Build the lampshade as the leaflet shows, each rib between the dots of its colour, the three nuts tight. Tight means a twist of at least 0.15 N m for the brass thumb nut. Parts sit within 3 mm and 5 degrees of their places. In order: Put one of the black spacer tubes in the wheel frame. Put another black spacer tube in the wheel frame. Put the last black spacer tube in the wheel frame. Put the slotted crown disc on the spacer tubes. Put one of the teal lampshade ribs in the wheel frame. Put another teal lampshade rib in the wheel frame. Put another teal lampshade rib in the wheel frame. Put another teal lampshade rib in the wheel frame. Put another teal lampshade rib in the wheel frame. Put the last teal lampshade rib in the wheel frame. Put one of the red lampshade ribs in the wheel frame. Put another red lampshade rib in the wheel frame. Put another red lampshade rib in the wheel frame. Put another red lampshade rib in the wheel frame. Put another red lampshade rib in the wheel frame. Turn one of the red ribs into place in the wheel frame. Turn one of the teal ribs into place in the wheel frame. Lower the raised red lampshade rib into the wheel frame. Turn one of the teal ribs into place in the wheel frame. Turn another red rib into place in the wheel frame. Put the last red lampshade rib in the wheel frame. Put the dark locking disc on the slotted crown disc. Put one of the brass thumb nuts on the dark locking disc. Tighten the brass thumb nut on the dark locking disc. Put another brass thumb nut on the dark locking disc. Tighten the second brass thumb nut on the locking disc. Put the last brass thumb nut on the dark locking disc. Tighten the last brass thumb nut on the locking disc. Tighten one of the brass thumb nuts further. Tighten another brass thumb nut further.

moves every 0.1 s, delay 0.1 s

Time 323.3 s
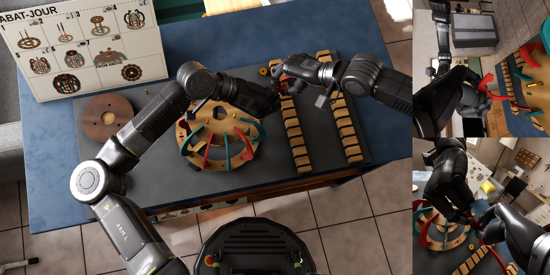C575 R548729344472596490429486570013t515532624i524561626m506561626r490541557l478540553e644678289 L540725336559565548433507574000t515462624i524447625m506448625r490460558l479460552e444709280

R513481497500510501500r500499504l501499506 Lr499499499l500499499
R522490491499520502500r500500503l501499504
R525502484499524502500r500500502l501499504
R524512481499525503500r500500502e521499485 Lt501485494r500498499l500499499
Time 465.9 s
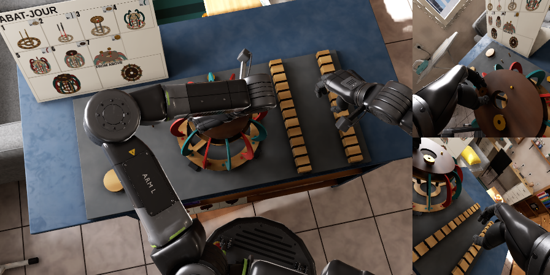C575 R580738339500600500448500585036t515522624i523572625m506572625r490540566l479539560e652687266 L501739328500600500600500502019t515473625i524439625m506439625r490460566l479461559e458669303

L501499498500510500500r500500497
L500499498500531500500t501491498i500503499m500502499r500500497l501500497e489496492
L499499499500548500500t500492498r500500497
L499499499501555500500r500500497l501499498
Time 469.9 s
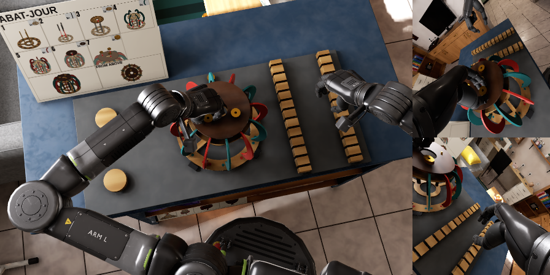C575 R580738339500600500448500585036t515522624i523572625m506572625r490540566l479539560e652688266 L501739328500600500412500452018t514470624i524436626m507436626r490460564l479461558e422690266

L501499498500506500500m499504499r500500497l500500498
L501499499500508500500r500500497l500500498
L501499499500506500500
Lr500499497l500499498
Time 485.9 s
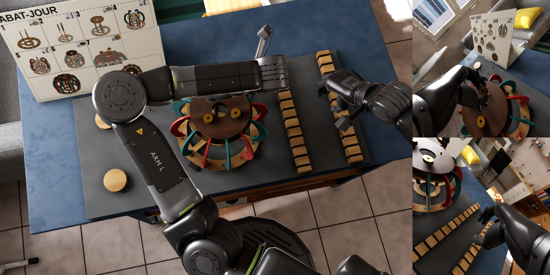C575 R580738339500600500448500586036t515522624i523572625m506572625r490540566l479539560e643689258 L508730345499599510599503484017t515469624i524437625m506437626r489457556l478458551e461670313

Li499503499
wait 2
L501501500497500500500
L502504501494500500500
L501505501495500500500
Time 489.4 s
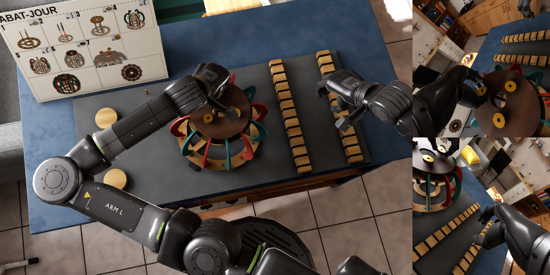C575 R580738339500600500448500586036t515522624i523572625m506572625r490540566l479539560e643689258 L508738345503600500438502422017t515469624i524436625m506437626r490458557l478459552e429697278

L500499499500547500500
L500498499500549500500
L500498499500551500500
L501499499500554500500
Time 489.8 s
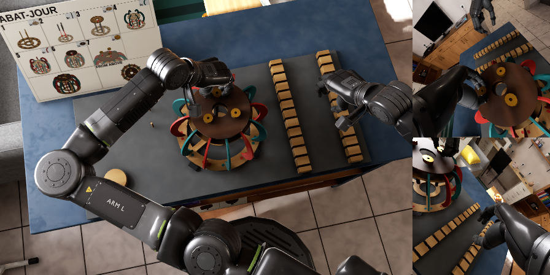C575 R580738339500600500448500586036t515522624i523572625m506572625r490540566l479539560e643689258 L507738345502600498402501478017t515469624i524436625m506437626r490458557l478459552e433692287

L501498499500555500500
L501498499500557500500
L501498499500556500500t500496500m500504499r500500501l501500501e538481540
L501498499500556500500
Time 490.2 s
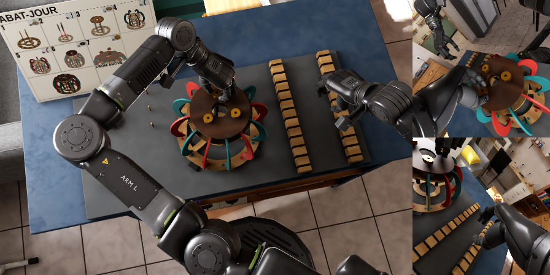C575 R580738339500600500448500586036t515522624i523572625m506572625r490540566l479539560e643689258 L507738345500600497417502555017t515469624i524436625m506437626r490458557l478459552e446685304

L500498499500541501500t500495499
L500499499500520501500t499494498
Lt499497499i500501500m500501499
Lt499500500i500499500m500499500
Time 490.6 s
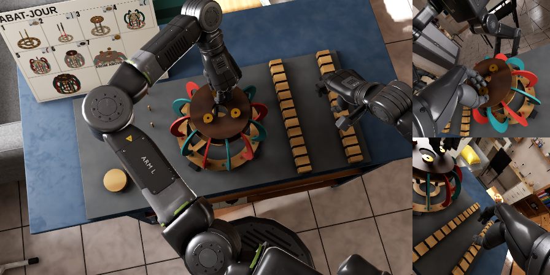C575 R580738339500600500448500586036t515522624i523572625m506572625r490540566l479539560e643689258 L508738345498600497451502587017t516469625i524437625m506437626r490458558l478459553e454682310

L500499498500487500500t500501500m500499500
L500499498500467500500t500502500i500498500m500498500
L500499498501452500500t500503500i500498500m500498500
L499499497502447500500t500504500i500497500m500496500
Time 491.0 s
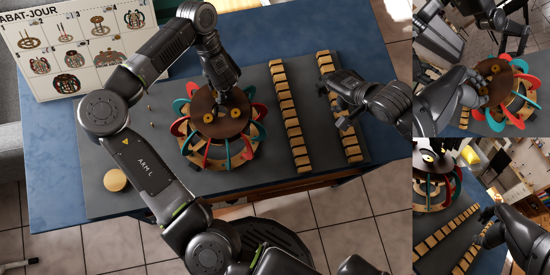C575 R580738339500600500448500586036t515522624i523572625m506572625r490540566l479539560e643689258 L507738345499600496427501569022t515472625i524435625m506435626r490458558l478459553e446685304

L500498497502447500500t500504500i500497500m500496500r500500502l500501502
L501498498502446500500r500500503l500502503
L502498499502447500500m500499499r500500504l500501502e476520462
L502499499502450500500r500500503l500500502
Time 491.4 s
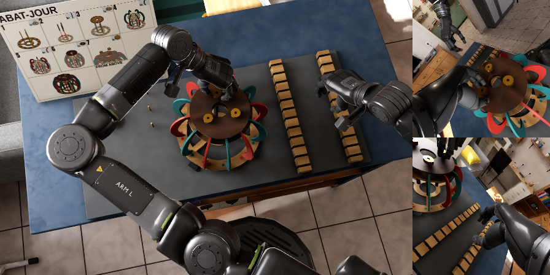C575 R580738339500600500448500586036t515522624i523572625m506572625r490540566l479539560e643689258 L507738345500600498400500499029t515476625i524431625m506431626r490458561l478461555e433692288

L502499499502452500500e487515473
L501498498502452500500r500500502l501500502
L501498498501453500500
L501499499500454500500r500500502l500500502
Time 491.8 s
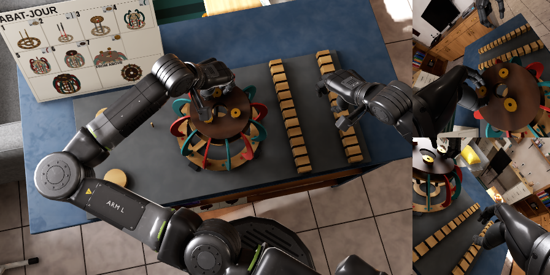C575 R580738339500600500448500586036t515522624i523572625m506572625r490540566l479539560e643689258 L507738345500600500424500435030t515476625i524431625m506431625r490458564l478460557e429696280

L501499500500454500500r500501501l500500502
L501499500500452500500r500501501
L501499500500450500500r500501501
L501499500500448500500
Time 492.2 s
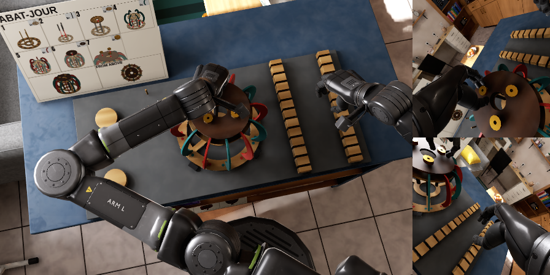C575 R580738339500600500448500586036t515522624i523572625m506572625r490540566l479539560e643689258 L508738345500600500482500402030t515476625i524431625m506431625r490459565l478461559e433693287

Re499499501 L501499499500447501500e532478545
L501499499500446501500
L500498500500447502500
L500500499499446501500
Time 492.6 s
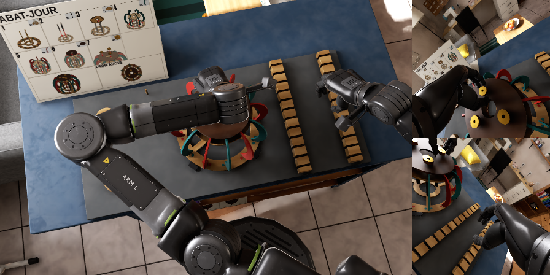C575 R580738339500600500448500586036t515522624i523572625m506572625r490540566l479539560e643689258 L508738345501600501555500416030t515476625i524431625m506431625r490460566l478461560e447684305

L500498499499446501500t500498500e540488531
L500499498499447501500t500494500i500504500m501504500e536484524
L501499498499447501500e531481518
L500498498499462501500t500494500i500504500m500505500
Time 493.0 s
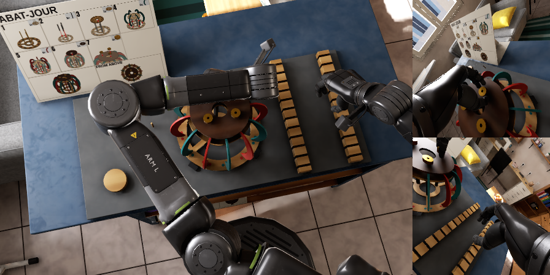C575 R580738339500600500448500586036t515522624i523572625m506572625r490540566l479539560e643689258 L508739345500600501597500478024t515472625i524433625m506433625r490460566l478461560e462678315

L500497498499482501500t500500499i500504500m500505500e509492504
Li500504500m500505500
L500498499500500500500i500504500m500502500
Lm500499500
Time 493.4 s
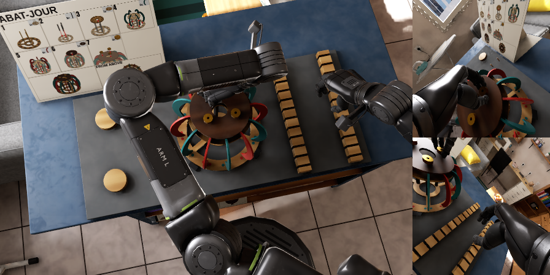C575 R580738339500600500448500586036t515522624i523572625m506572625r490540566l479539560e643689258 L508738345499600500600501503020t515473624i524438625m507438626r490460566l478461560e464676316

L501499499500516500500t501495499i499501499m500502499
L501499499500538500500t501492499i499501499m500504499r500500497l501500497
L500499498500552500500t500494499m500503499
L500499498500556500500i500503499r500500497
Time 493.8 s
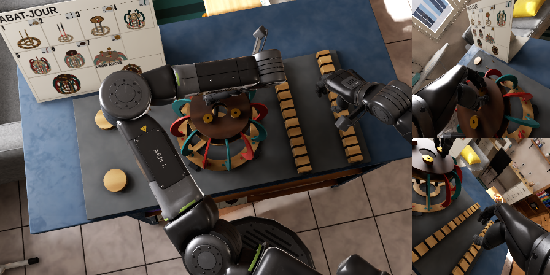C575 R580738339500600500448500586036t515522624i523572625m506572625r490540566l479539560e643689258 L508739345500600500595500468019t515471624i524437625m506438626r490460564l479460558e457678312

L500499498500556500500m500503499r500500497l500500498
L501499498500556500500t499494499l500500498
L501499498500555500500r500500497l500500498
L501498498500556500500l500499498
